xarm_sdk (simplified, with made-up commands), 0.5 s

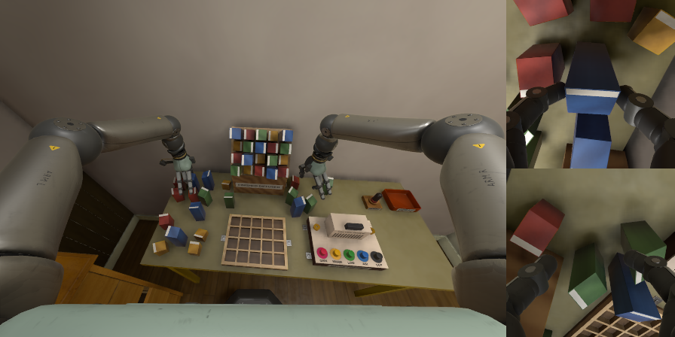R 615 -255 130, -2 5 -100, -83 -56 -1, 60, tips 0 -40 145, 23 103 129, 0 38 146, -23 103 129. L 654 316 109, 1 -1 -100, 100 8 1, 41, tips 0 31 145, 23 -100 131, 0 -28 147, -23 -100 131. Base. Camera 136 1 767, 66 0 -75, 1 -100 0
right.set_servo_cartesian([614.6, -255.5, 129.8, -179.6, 2.9, -55.6])
right.set_gripper_position(405)
right.move_thumb(0.0, -40.1, 144.8)
right.move_index(23.0, 102.5, 128.8)
right.move_middle(0.0, 37.7, 146.4)
right.move_ring(-23.0, 102.5, 128.8)
left.set_servo_cartesian([653.7, 316.5, 108.7, 179.6, 0.5, 94.7])
left.set_gripper_position(275)
left.move_thumb(0.0, 30.7, 145.0)
left.move_index(23.0, -100.1, 131.5)
left.move_middle(0.0, -27.8, 146.6)
left.move_ring(-23.0, -100.1, 131.5)
base.move(0.0, 0.0, 0.0)

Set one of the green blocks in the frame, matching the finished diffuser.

right.set_servo_cartesian([604.5, -232.5, 143.3, -179.8, 6.7, -76.7])
right.set_gripper_position(406)
right.move_thumb(0.0, -39.9, 144.3)
right.move_index(23.0, 102.6, 128.7)
right.move_middle(0.0, 38.1, 146.4)
right.move_ring(-23.0, 102.6, 128.7)
left.set_servo_cartesian([654.1, 316.0, 118.6, 179.3, 0.5, 94.4])
left.set_gripper_position(131)
left.move_thumb(0.0, 5.2, 136.1)
left.move_index(23.0, -90.9, 139.0)
left.move_middle(0.0, 8.6, 131.3)
left.move_ring(-23.0, -90.9, 139.0)
base.move(-0.1, 0.0, 0.0)
